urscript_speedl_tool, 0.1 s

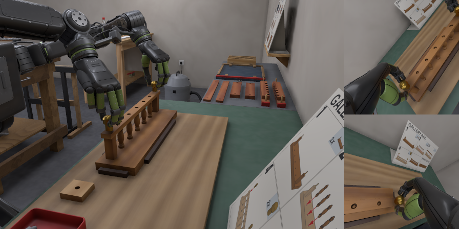R -145 239 607, 0 100 0, 68 0 -74, 30, tips 15 24 124, 24 69 125, 6 69 125, -10 42 59, -22 40 53. L -59 240 936, 0 100 0, -80 0 59, 30, tips 14 -24 124, 24 -69 125, 7 -69 125, -10 -42 57, -22 -41 52. Base. Camera 1243, 0 36 93, 100 0 0

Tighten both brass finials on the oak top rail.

speedl(in_tool([-0.003, -0.003, 0.000, 0.01, -0.02, -1.86]), a=5) # right
rq_move(173) # right
set_thumb([0.000, 0.000, 0.000]) # right
set_index([0.000, 0.000, 0.000]) # right
set_middle([0.000, 0.000, 0.000]) # right
set_ring([0.000, -0.004, 0.026]) # right
set_little([0.004, 0.000, 0.017]) # right
speedl(in_tool([0.000, -0.004, -0.003, 0.02, 0.01, -1.83]), a=5) # left
rq_move(174) # left
set_thumb([0.000, 0.000, 0.000]) # left
set_index([-0.009, -0.006, 0.001]) # left
set_middle([0.000, -0.013, 0.000]) # left
set_ring([0.001, -0.001, 0.020]) # left
set_little([0.000, 0.000, 0.000]) # left
set_base([0.000, 0.000, 0.00])
